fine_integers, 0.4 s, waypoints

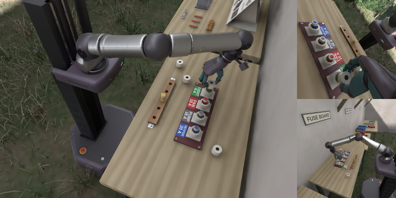R 605 123 91, 14 8 -99, -86 -48 -17, 29, tips 15 26 124, 24 70 125, 6 69 125, -10 43 56, -22 42 51. Base. Camera 583 -614 848, -22 57 -79, 93 37 0
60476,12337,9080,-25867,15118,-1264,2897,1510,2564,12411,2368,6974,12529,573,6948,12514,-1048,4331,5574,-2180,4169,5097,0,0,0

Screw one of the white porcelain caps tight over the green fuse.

60489,12317,7814,-25863,15119,-1261,1452,1592,4129,12020,2251,6104,12310,549,6081,12219,-1072,4368,5543,-2104,4079,5171,3,1,0
